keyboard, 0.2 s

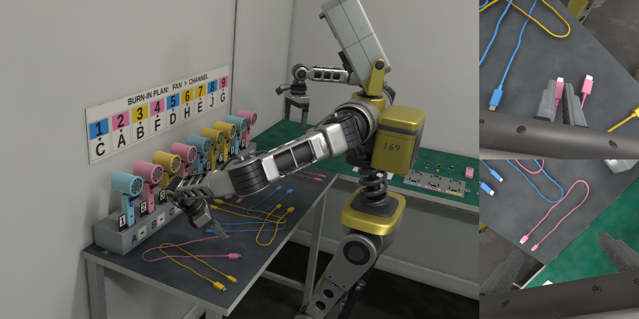R 267 582 1835, 0 100 0, -46 0 89, 110. L -11 756 1206, 63 76 13, 20 0 -98, 11. Base. Camera 808, 2 39 92, 100 -6 0

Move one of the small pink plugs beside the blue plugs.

L> a15 r7 w1 q13 x11
